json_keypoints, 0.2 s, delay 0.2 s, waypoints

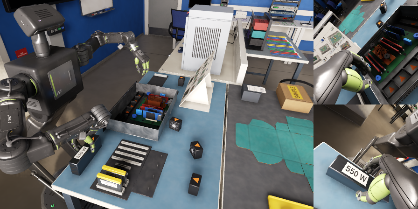R 309 -189 68, 6 1 -100, -100 -2 -6, 53, tips 15 13 124, 23 81 125, 6 81 125, -10 40 66, -21 39 59. L 349 398 192, 1 0 -100, -96 26 -1, 13, tips 15 -33 125, 24 -61 125, 7 -61 125, -10 -40 66, -22 -39 60. Base. Camera 789 -716 745, -24 80 -56, 95 30 3
{"right": {"points": [302.5, -189.8, 187.4, 345.9, -188.4, 69.6, 272.5, -189.6, 65.5], "thumb": [14.9, 12.5, 124.2], "index": [23.5, 80.9, 125.3], "middle": [6.1, 81.1, 125.5], "ring": [-9.9, 39.7, 66.3], "little": [-21.0, 38.8, 59.4]}, "left": {"points": [348.6, 397.8, 311.8, 333.6, 402.0, 191.7, 365.4, 393.3, 191.9], "thumb": [14.6, -32.9, 124.6], "index": [23.6, -60.9, 125.2], "middle": [6.7, -60.8, 124.9], "ring": [-10.0, -40.1, 66.3], "little": [-21.6, -38.7, 60.0]}, "base": [0.0, 0.0, 0.000]}

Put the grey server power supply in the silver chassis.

{"right": {"points": [302.3, -190.1, 187.6, 340.4, -188.9, 69.6, 278.1, -189.3, 66.0], "thumb": [14.9, 18.5, 124.2], "index": [23.5, 75.9, 125.3], "middle": [6.1, 76.1, 125.5], "ring": [-9.9, 39.8, 66.5], "little": [-21.6, 38.8, 59.4]}, "left": {"points": [348.6, 398.2, 311.7, 333.6, 402.5, 191.6, 365.4, 393.8, 191.8], "thumb": [14.6, -32.2, 123.7], "index": [23.7, -61.0, 124.9], "ring": [-10.3, -40.5, 65.4], "little": [-21.4, -38.6, 60.0]}, "base": [-0.3, -0.5, -0.001]}
